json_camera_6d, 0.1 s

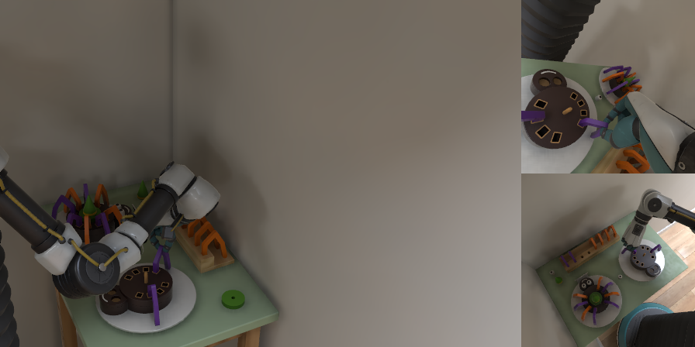R -235 174 1645, -2 74 67, -89 -32 33, 0, tips 15 37 124, 16 56 125, 6 45 63, -10 42 56, -22 42 51. Base. Camera 1156, 7 -84 -54
{"arm": {"position": [-0.235, 0.174, 1.645], "rotation": [-0.455, 0.588, -0.669, -0.890, -0.318, 0.325], "gripper": 0.000, "thumb": [0.015, 0.037, 0.124], "index": [0.016, 0.056, 0.125], "middle": [0.006, 0.045, 0.063], "ring": [-0.010, 0.042, 0.056], "little": [-0.022, 0.042, 0.051]}, "base": [0.000, 0.000, 0.000]}

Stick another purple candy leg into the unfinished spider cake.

{"arm": {"position": [-0.235, 0.176, 1.647], "rotation": [-0.455, 0.587, -0.669, -0.890, -0.318, 0.326], "gripper": 0.000, "thumb": [0.016, 0.045, 0.121], "index": [0.017, 0.048, 0.122], "middle": [0.006, 0.045, 0.063], "ring": [-0.011, 0.042, 0.056], "little": [-0.021, 0.042, 0.051]}, "base": [0.000, 0.000, 0.000]}
